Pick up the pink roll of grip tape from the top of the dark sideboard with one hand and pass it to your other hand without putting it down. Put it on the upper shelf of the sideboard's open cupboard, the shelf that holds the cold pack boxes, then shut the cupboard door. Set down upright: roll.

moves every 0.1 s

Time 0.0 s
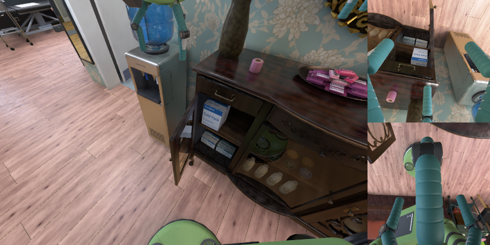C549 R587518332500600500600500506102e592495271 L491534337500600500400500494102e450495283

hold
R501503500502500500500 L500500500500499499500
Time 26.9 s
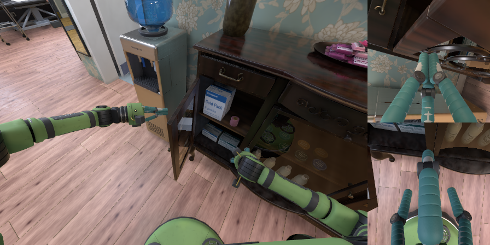C549 R567652328528578555595469495070e606602254 L480605358593521532517553417002e394562286

L509500496
L520500492
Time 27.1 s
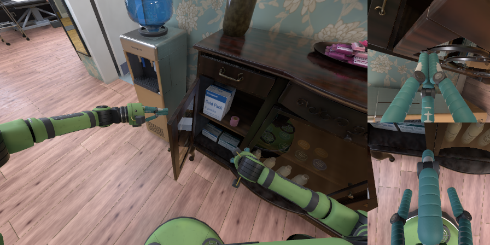C549 R567652328528578555595469495070e606602254 L480605357593521532517553417002e394562286

L531500488
L543500484
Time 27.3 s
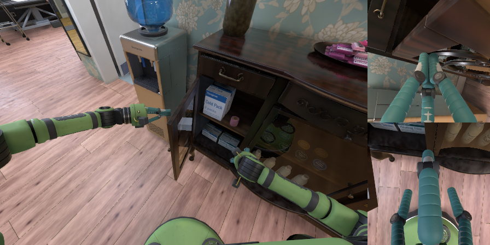C549 R567652328528578555595469495070e606602254 L484605356593521532517553417002e394563287

L553500482
L561500482e519520511
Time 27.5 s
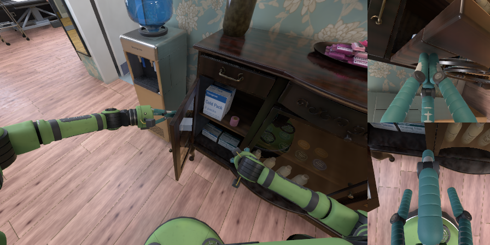C549 R567652328528578555595469495070e606602254 L491605354592521532517553417002e396564288

L568499483e526522515
L570499489
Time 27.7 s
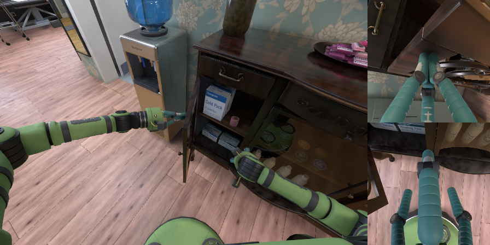C549 R567652328528578555595469495070e606602254 L499605351592521532516553417002e399567290

L570498493
L570499500
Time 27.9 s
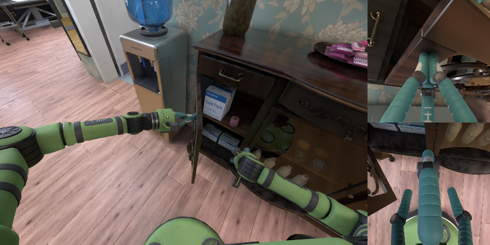C549 R567652328528578555595469495070e606602254 L512605349593521531516553417002e405570293

L571499506
L570499512
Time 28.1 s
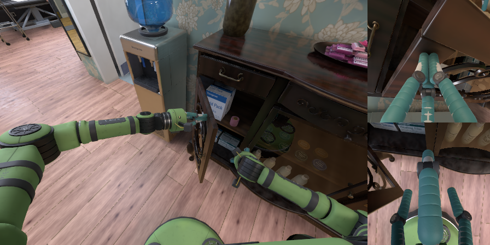C549 R567652328528578555595469495070e606602254 L522605350593521531516553417002e412572297

L569499518
L566499523
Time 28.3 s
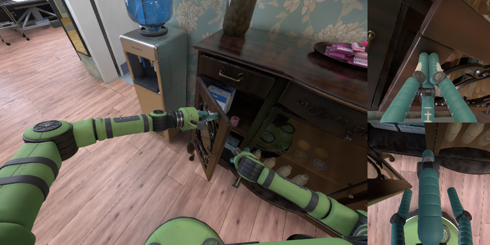C549 R567652328528578555595469495070e606602254 L533605352593521531516552416002e422573301

L562499527
L556499530
